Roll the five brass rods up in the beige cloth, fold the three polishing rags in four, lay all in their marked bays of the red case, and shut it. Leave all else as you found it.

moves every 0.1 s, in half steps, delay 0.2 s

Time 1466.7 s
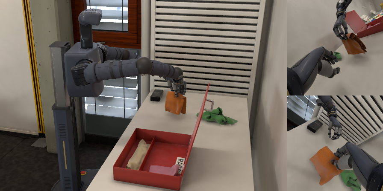C522 R552697740503599510529490595000t515542624i521556626m504554625r487548622l473550610e498624655 L554710783522581445454558567018t515470624i521437625m504437625r488436621l472434609e463663851

R486474443519510494500
R484474440519510494500
R483476443519510494500
R483478443521510493500
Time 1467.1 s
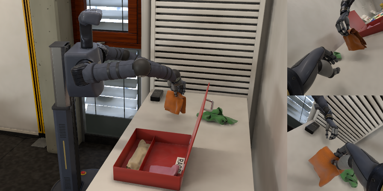C522 R550693731508598520533479592000t515543624i521556626m504554625r487548622l473550610e494623641 L554710783522581445454558567018t515470624i521437625m504437625r488436621l472434609e463663851

R483480443521510493500
R483482443518512495500
R484482444516514496500
R485482446512518498500
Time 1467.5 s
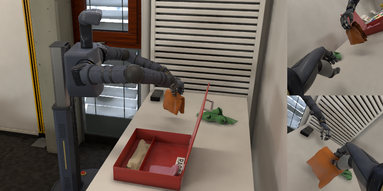C522 R547688719516593534539463584000t515543624i521556626m504554625r487548622l473550610e486626623 L554710783522581445454558567018t515470624i521437625m504437625r488436621l472434609e463663851

R485482449507522500500
R484480452505524501500
R483482450505524501500
R483484450506524503500
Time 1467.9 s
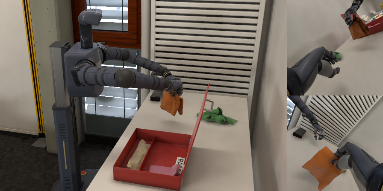C522 R544684707523589539549454574000t515543624i521556626m504554625r487548622l473550610e476624612 L554710783522581445454558567018t515470624i521437625m504437625r488436621l472434609e463663851

R483484450506524503500
R484486452505524501500
R482488453505524501500
R483492454504524502500e461478483
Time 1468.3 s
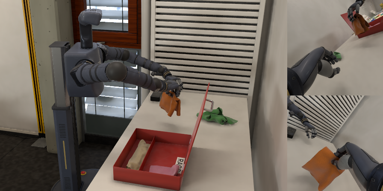C522 R540680696529587539562451561000t515543624i521556626m504554625r487548622l473550610e467614607 L554710783522581445454558567018t515470624i521437625m504437625r488436621l472434609e463663851

R485494453504524502500e460494479
R486496455502524503500e463508475
R485498458498524504500e466512476
R483500459496524505500e464512477
